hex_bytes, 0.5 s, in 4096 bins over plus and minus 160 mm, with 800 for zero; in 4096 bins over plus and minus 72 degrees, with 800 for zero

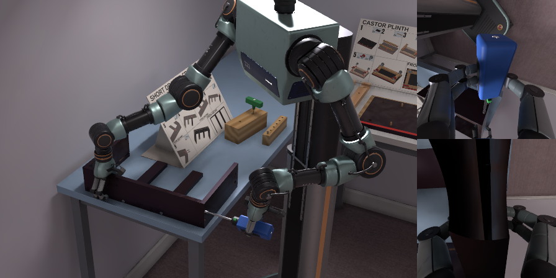R -347 1262 1760, 1 100 0, -45 1 -89, 35, tips 0 -27 129, 12 26 131, -12 26 131. L 141 1203 1517, -6 92 39, -41 33 -85, 35, tips 0 32 147, 12 -21 142, -12 -20 142. Base. Camera 1270, 0 51 86, 100 0 0

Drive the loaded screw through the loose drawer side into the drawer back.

800800800800800800B788008008008008008008008008007E97F9809800800800D73800800800800800800800800800800800800
